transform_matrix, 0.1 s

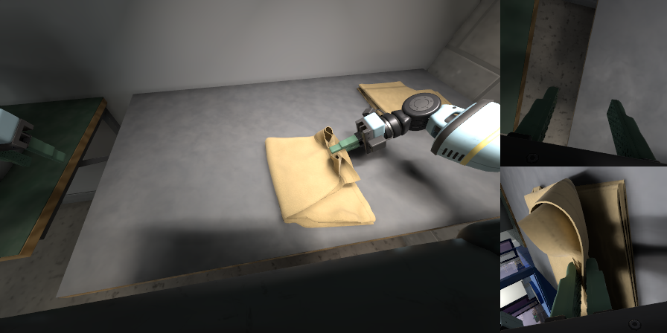R 507 -310 844, 0 83 -55, 0 -55 -83, 7. L 493 379 958, 26 1 -97, 0 -100 -1, 55. Base. Head -9 54. Camera 204 -11 1244, 58 -9 -81, -15 -99 0
right matrix: 1.000 -0.001 0.000 0.507 -0.001 -0.554 0.832 -0.310 -0.001 -0.832 -0.554 0.844; gripper: 0.007
left matrix: 0.967 0.001 0.256 0.493 -0.001 -1.000 0.007 0.379 0.256 -0.007 -0.967 0.958; gripper: 0.055
base: 0.000 0.000 0.000
head: -0.151 0.949

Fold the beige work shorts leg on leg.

right matrix: 1.000 -0.001 0.001 0.507 -0.002 -0.555 0.832 -0.309 0.000 -0.832 -0.555 0.846; gripper: 0.015
head: -0.150 0.950
